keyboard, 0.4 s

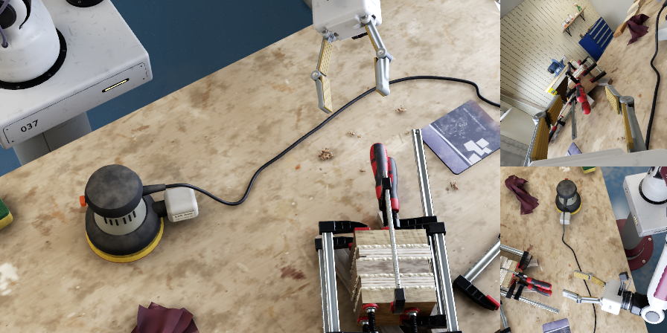R 148 1026 767, 2 16 -99, -83 55 7, 87. Camera 1160, -1 85 53, 100 1 0

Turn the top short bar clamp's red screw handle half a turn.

> a10 r7 i2 z57
